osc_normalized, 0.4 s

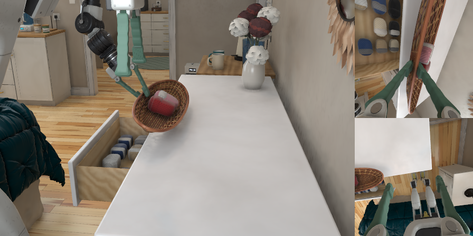R 432 39 1169, 0 0 -100, 0 -100 0, 124. L 338 550 946, 63 -2 -78, 78 -2 63, 7. Camera 641 -743 1331, -13 93 -34, 99 13 -1

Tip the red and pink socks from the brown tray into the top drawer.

[0.000, 0.000, 0.000, 0.000, 0.000, 0.000, -1.00, -0.546, 0.232, -0.003, 0.009, 0.239, 0.030, 1.00]
